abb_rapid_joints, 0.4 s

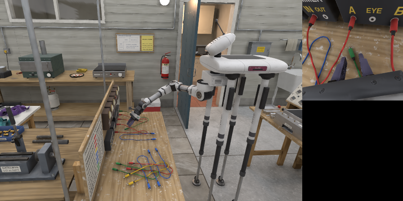R joints 65 88 -112 93 -101 28 12, 864 -122 44, 60 26 -76, 38 -92 -2, 32. Torso joints 675. Base. Camera 806 1383 889, -9 -92 -37, -100 9 1
MoveAbsJ [64.9,87.8,-111.8,92.8,-100.9,28.2,12.2], vmax, fine, tool0;
g_MoveTo 32.0;
Set_torso [675.4];
Set_base [0.0,0.0,0.0];

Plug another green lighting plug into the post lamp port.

MoveAbsJ [61.1,81.8,-109.4,82.3,-84.1,29.7,-15.6], vmax, fine, tool0;
Set_base [0.1,0.0,0.0];
